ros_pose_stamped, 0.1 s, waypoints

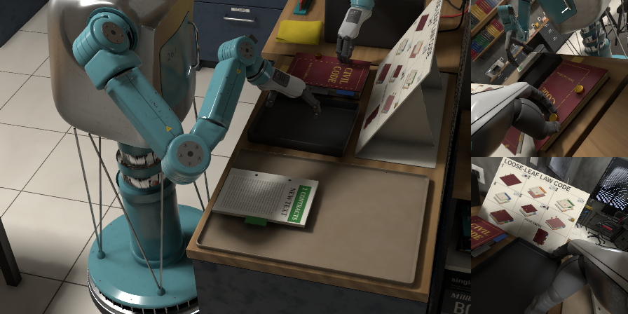R 443 -20 103, 1 33 -94, 100 -4 0, 96, tips 15 -12 123, 21 106 124, 4 106 125. L 512 329 45, 0 0 -100, 17 99 0, 15, tips 15 -33 124, 23 -63 125, 6 -62 125. Base. Camera 806 -1446 1143, -27 73 -63, 95 30 -5
right_pose: {position: {x: 0.4430, y: -0.0202, z: 0.1034}, orientation: {x: -0.709, y: -0.685, z: -0.121, w: 0.115}}
right_gripper: {position: 0.0960}
right_thumb: {thumb_x: 0.0150, thumb_y: -0.0120, thumb_z: 0.1231}
right_index: {index_x: 0.0212, index_y: 0.1056, index_z: 0.1242}
right_middle: {middle_x: 0.0040, middle_y: 0.1063, middle_z: 0.1253}
left_pose: {position: {x: 0.5116, y: 0.3290, z: 0.0452}, orientation: {x: -0.085, y: -0.996, z: 0.001, w: 0.001}}
left_gripper: {position: 0.0146}
left_thumb: {thumb_x: 0.0150, thumb_y: -0.0329, thumb_z: 0.1238}
left_index: {index_x: 0.0234, index_y: -0.0628, index_z: 0.1253}
left_middle: {middle_x: 0.0065, middle_y: -0.0623, middle_z: 0.1248}
base: {forward: 0.0000, left: 0.0000, turn_left: 0.000}

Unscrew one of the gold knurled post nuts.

right_pose: {position: {x: 0.4430, y: -0.0202, z: 0.1036}, orientation: {x: -0.709, y: -0.685, z: -0.121, w: 0.116}}
left_pose: {position: {x: 0.5121, y: 0.3287, z: 0.0457}, orientation: {x: -0.323, y: -0.946, z: -0.001, w: 0.005}}
left_gripper: {position: 0.0147}
left_thumb: {thumb_x: 0.0152, thumb_y: -0.0326, thumb_z: 0.1238}
left_index: {index_x: 0.0237, index_y: -0.0614, index_z: 0.1252}
left_middle: {middle_x: 0.0065, middle_y: -0.0626, middle_z: 0.1247}
base: {forward: 0.0006, left: 0.0001, turn_left: 0.000}
